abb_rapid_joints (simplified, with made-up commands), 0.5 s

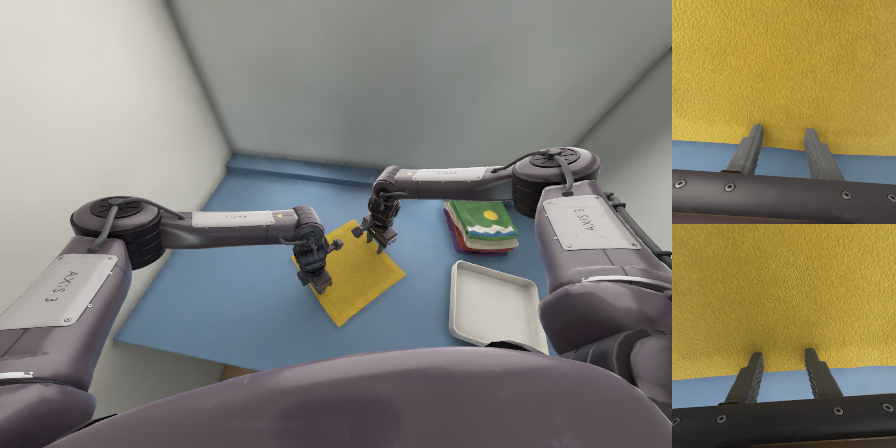R joints 83 35 -115 82 -60 -2 21, 505 -209 18, 0 0 -100, 90 45 0, 44. L joints 77 12 -110 90 -67 -13 -75, 397 5 19, 0 0 -100, -89 -45 0, 43. Torso joints 786. Base. Camera 130 -13 688, 59 -9 -81, -16 -99 0
T_ROB_R: MoveAbsJ [83.0,34.7,-115.4,81.6,-60.1,-1.9,21.3], v10, fine, tool0;
T_ROB_R: g_MoveTo 43.6;
T_ROB_L: MoveAbsJ [77.0,12.0,-109.7,90.2,-67.4,-12.8,-75.4], v10, fine, tool0;
T_ROB_L: g_MoveTo 43.3;
Set_torso [785.9];
Set_base [0.0,0.0,0.0];

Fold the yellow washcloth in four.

T_ROB_R: MoveAbsJ [82.2,34.4,-115.6,80.7,-59.4,-2.0,20.9], v10, fine, tool0;
T_ROB_R: g_MoveTo 43.0;
T_ROB_L: MoveAbsJ [76.6,11.9,-110.0,89.5,-66.9,-12.9,-76.0], v10, fine, tool0;
